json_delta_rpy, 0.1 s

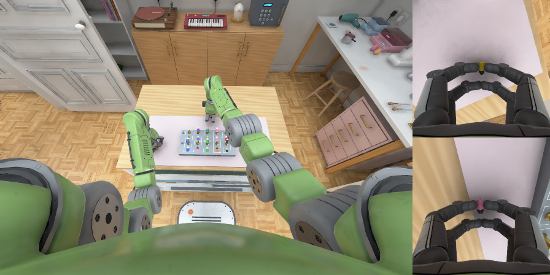R 639 -14 17, 0 3 -100, -99 12 0, 8, tips 19 -13 131, 18 11 131, -18 6 129, -18 -6 129. L 439 291 19, 1 2 -100, -82 58 0, 6, tips 18 11 131, 18 -11 131, -18 -6 130, -18 6 130. Base. Camera 100 3 747, 48 1 -88, 2 -100 0

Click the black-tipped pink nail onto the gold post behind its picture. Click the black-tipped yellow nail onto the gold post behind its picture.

{"right": {"position": {"x": -10.5, "y": 4.8, "z": 13.4}, "rotation": {"roll": 0.0, "pitch": 0.0, "yaw": -5.3}, "grip": 0.00}, "left": {"position": {"x": 2.4, "y": -1.4, "z": 10.5}, "rotation": {"roll": 0.0, "pitch": 0.1, "yaw": -1.3}, "grip": 0.00}}
